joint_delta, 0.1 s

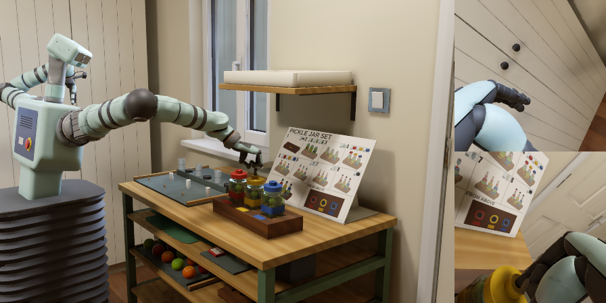R joints 97 109 -103 101 -141 63 -114, 489 -591 169, 13 -10 -99, 62 -77 16, 0, tips 18 37 68, 14 42 105, 5 37 62. L joints 125 126 -78 131 -161 155 -160, 303 471 345, 0 -1 -100, -41 -91 1, 81, tips 13 10 103, 18 -89 104, 3 -90 105. Torso joints 199. Base. Camera -505 -1668 525, 62 76 -19, 77 -63 -1

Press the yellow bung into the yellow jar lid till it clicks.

R491492492493505489508500t500500500i500497499m500500500 L494494509498496508497500 T499 B500500500
